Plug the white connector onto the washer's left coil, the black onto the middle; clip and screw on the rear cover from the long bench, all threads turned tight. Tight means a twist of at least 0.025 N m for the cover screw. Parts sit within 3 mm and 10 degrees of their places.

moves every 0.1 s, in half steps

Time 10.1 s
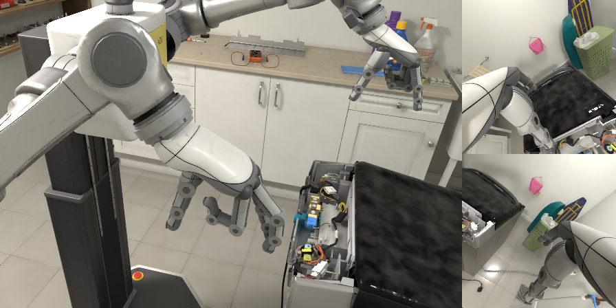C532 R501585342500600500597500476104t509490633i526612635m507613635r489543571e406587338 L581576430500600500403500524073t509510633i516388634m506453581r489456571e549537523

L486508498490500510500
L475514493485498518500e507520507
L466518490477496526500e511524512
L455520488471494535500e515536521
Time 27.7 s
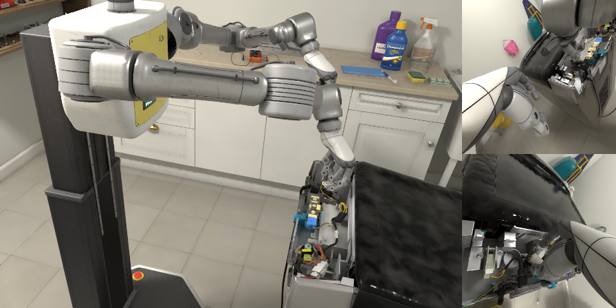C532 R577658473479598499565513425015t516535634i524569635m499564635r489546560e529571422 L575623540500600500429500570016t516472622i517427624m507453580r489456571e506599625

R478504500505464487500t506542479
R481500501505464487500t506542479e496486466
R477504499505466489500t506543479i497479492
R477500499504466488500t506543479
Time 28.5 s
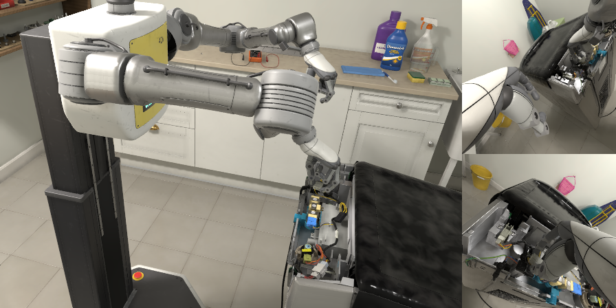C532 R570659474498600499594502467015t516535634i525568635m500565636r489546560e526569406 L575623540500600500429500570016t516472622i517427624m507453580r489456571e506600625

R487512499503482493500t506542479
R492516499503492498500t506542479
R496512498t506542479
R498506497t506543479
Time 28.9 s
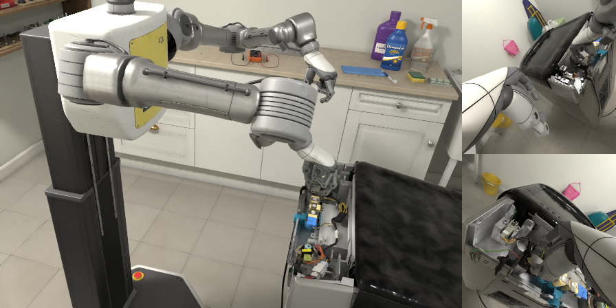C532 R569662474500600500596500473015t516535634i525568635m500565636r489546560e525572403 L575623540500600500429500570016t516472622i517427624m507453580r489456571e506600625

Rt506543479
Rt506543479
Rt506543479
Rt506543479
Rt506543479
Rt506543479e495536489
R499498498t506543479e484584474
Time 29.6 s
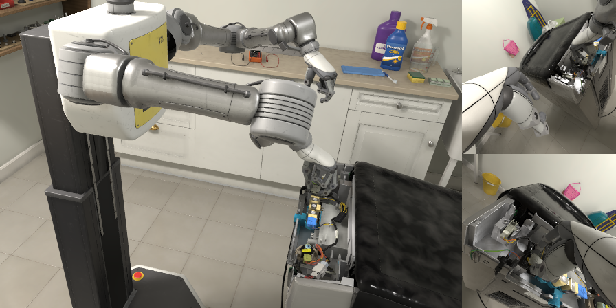C532 R569662474500600500596500473015t516535634i525568635m500565636r489546560e525575401 L575623540500600500429500570016t516472622i517427624m507453580r489456571e507600625

Rt506543479e475608468
Rt506543479e471614479
Rt506543479e466614487
Rt506543479e462616498
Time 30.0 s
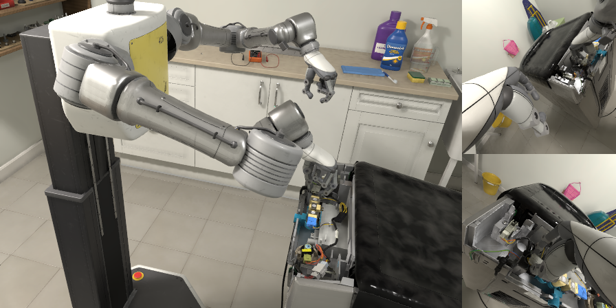C532 R569662474499600500596501473015t516535634i525568635m500565636r489546560e519597396 L575623540500600500429500570016t516472622i517427624m507453580r489456571e506600625

R497500500t506543479e459612507
Rt506543479e457608518 L497498500
Rt506543479e453606528
Rt506543479e456594531
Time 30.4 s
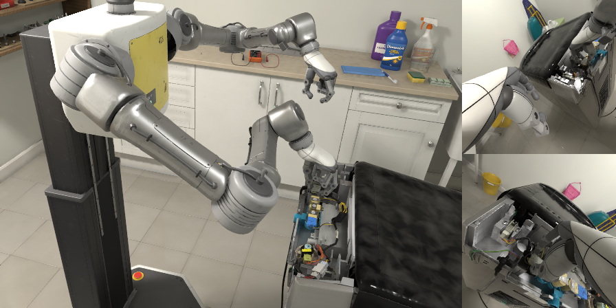C532 R569662474499600500596501473015t516535634i525568635m500565636r489546560e510620399 L575623540500600500429500570016t516472622i517427624m507453580r489456571e506600625

Rt506543479
Rt506543479
Rt506543479
R498500497t506543479e496506505
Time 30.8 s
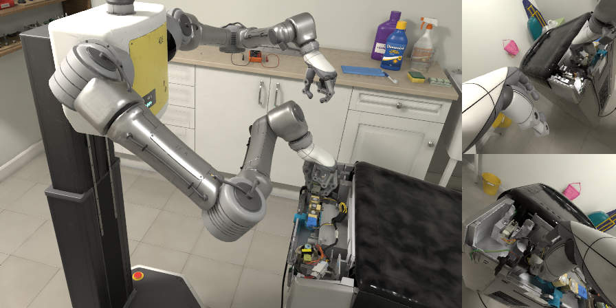C532 R569662474499600500596501473015t516535634i525568635m500564636r489546560e507626401 L575623540500600500429500570016t516472622i517427624m507453580r489456571e507600625

Rt506543479
R498500497499498498500t506543479
R497504495496496498500t506543479
R497506492494494499500t506543479
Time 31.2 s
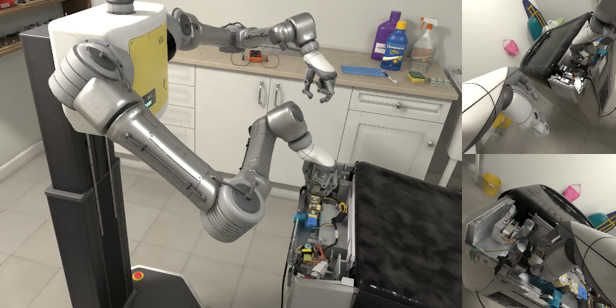C532 R569662474501600499597499475015t516535634i526568635m500564636r489546560e506627401 L575623540500600500429500570016t516472622i517427624m507453580r489456571e506600625

R498510490496492501500t506543479
R497510485496494501500t506543479
R496510483497498502500t506543478
R497506482t506543478
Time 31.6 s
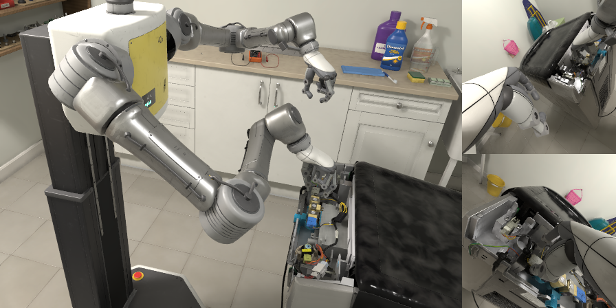C532 R569663473501600496598498479015t516534635i526566635m500564636r489546560e506626399 L575623540500600500429500570016t516472622i517427624m507453580r489456571e507600625

R497504485t506544478
R498504487t506544478i496482492
Rt506543478i496481492
Rt506543479
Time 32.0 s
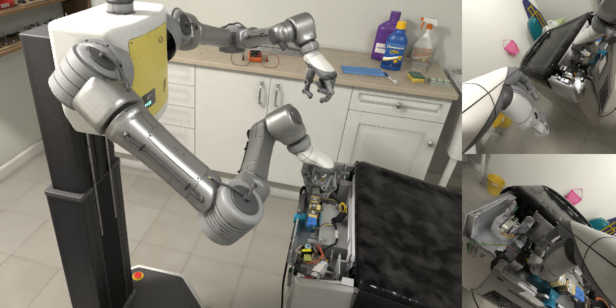C532 R568663472501600496598499479014t516535634i526566635m499564635r489546560e505626398 L575623540500600500429500570016t516472622i517427624m507453580r489456571e507600625

Rt506543479
Rt506543479
R498504490t506543479
R498504487t506543479
R497504485t506543479
R496502483t506543479
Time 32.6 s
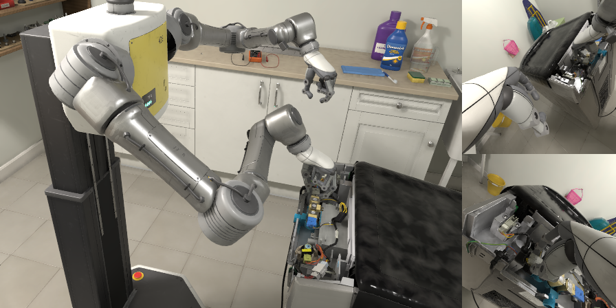C532 R568663471501600496598499480014t516535634i526566635m500564635r489546560e505626398 L575623541500600500429500570016t516472622i517427624m507453580r489456571e507600625

R497502482t506543479
R497504482t506542478
Rt506543479
Rt506542479
Rt506542479
Rt506542479
R497502485t506542479
Rt506542479
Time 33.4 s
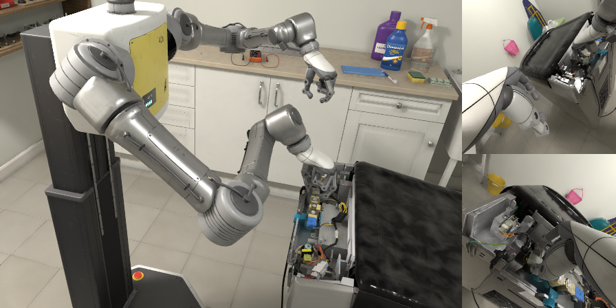C532 R568663471501600497598499480014t516535634i526567635m500564635r489546560e505626398 L575623541500600500429500570016t516472622i517427624m507453580r489456571e507600625

R498502487t506542479
Rt506542479
R499500488t506542479
Rt506542479
R499500491t506543479
Rt506543479
R499500491t506543479
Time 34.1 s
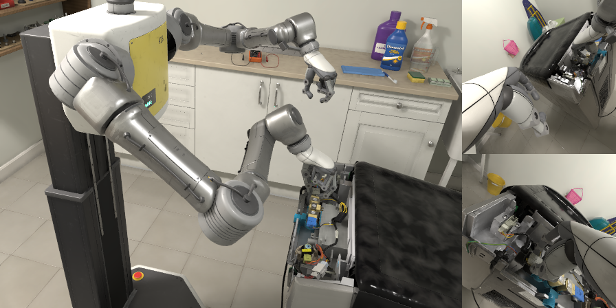C532 R568663471500600496598499479014t516535634i526566635m500564635r489546560e505626398 L575623540500600500429500570016t516472622i517427624m507453580r489456571e507600625

R500500493t506543479
Rt506543479
Rt506543479
Rt506543479
Rt506543479
Rt506543479
Rt506543479
R499502491t506543479
R500504493t506543479
Rt506543479
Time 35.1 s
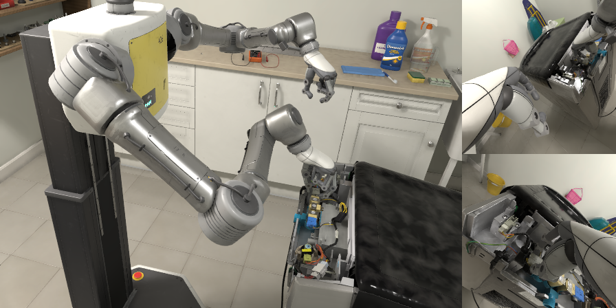C532 R568663471500600496598499479014t516535634i526566635m499564635r489546560e505626398 L575623540500600500429500570016t516472622i517427624m507453580r489456571e507600625

R500506493t506543479
Rt506543479
Rt506543479
Rt506543479
Rt506543479
Rt506543479
Rt506543479
R497506492t506543479
R497504492t506543479
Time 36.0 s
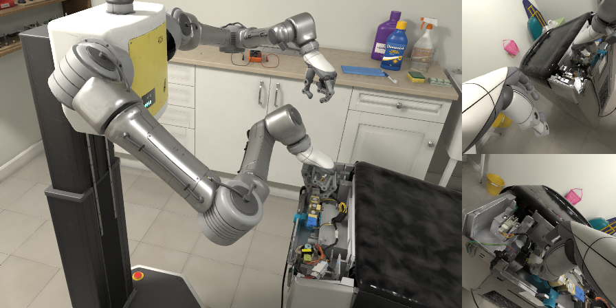C532 R568663471501600496598498479014t516535634i526566635m499564635r489546560e505626399 L575623540500600500429500570016t516472622i517427624m507453580r489456571e507600625

Rt506543479
R495504493t506543479
R495502493t506543479
R495502493t506542479
Rt506542479
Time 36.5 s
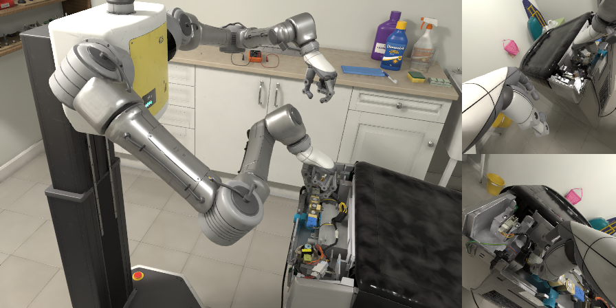C532 R568663471501600496598499479014t516535634i526567635m499564635r489546560e505626398 L575623540500600500429500570016t516472622i517427624m507453580r489456571e507600625

Rt506542479
Rt506542479
Rt506542479
Rt506542479
Rt506542479
R497502492t506542479
R500502493t506542479
Rt506542479
R501502492t506543479
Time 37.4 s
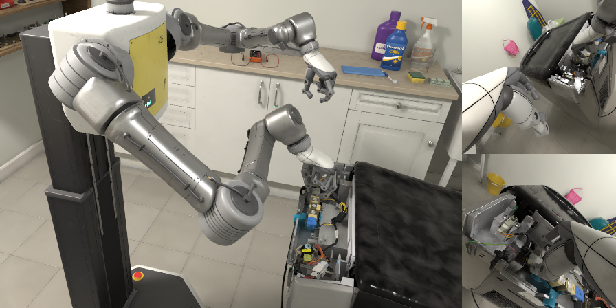C532 R568663471500600496598499479014t516535634i526566635m499564635r489546560e505626399 L575623540500600500429500570016t516472622i517427624m507453580r489456571e507600625

Rt506543479
R503502490t506543479
Rt506543479
Rt506543479
Rt506543479
Rt506543479
Rt506543479
Rt506543479
Rt506543479
R501500492t506543479
Rt506543479
R500500493t506543479
R499498491t506543479
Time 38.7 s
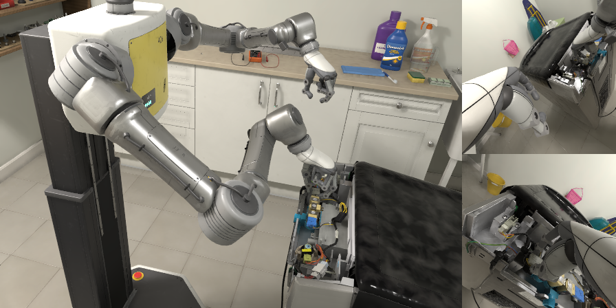C532 R569663471500600496598499479014t516535635i526566635m499563635r489546560e505626399 L575623540500600500429500570016t516472622i517427624m507453580r489456571e507600625

Rt506543479
R499496491t506543478
Rt506543478
Rt506543478
Rt506543478
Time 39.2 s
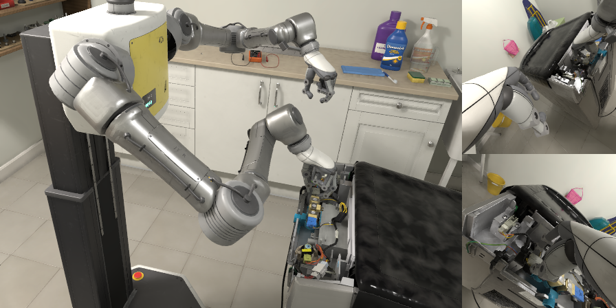C532 R568663471500600496598499479014t516535635i526566635m499563635r489546560e505626398 L575623540500600500429500570016t516472622i517427624m507453580r489456571e507600625

Rt506543478
Rt506543478
Rt506543478
R500498493t506543478
R499500491t506543478
R499502491t506543478
Rt506543478
R499504491t506543478
R500506493t506543478
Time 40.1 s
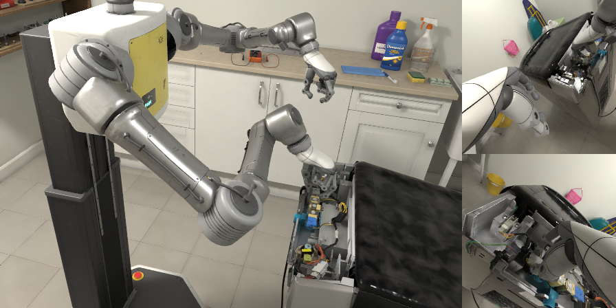C532 R568663471501600496598499479014t516535634i526566635m499563635r489546560e505627398 L575623540500600500429500570016t516472622i517427624m507453580r489456571e507600625

Rt506543478
R499508491t506543478
Rt506543478
R499510491t506543478
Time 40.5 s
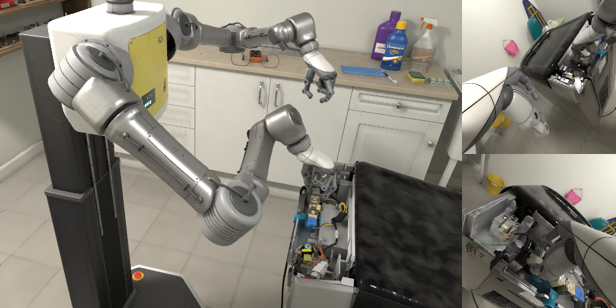C532 R568663471501600496598498479014t516535634i526566635m499563635r489546560e505627399 L575623540500600500429500570016t516472622i517427624m507453580r489456571e507600625

Rt506543478e503496498
Rt506543479
Rt506543479
Rt506543479
Rt506543478
R498508490t506543478
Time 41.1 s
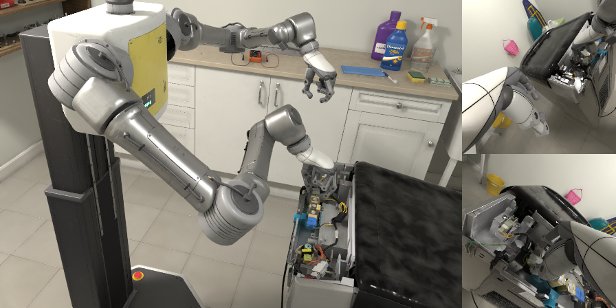C532 R568663471501600496598498479014t516535635i526566635m499563635r489546560e506626398 L575623540500600500429500570016t516472622i517427624m507453580r489456571e507600625

R496506488t506543479
R497506485t506543479
R497504485t506543478
R496504483t506543479
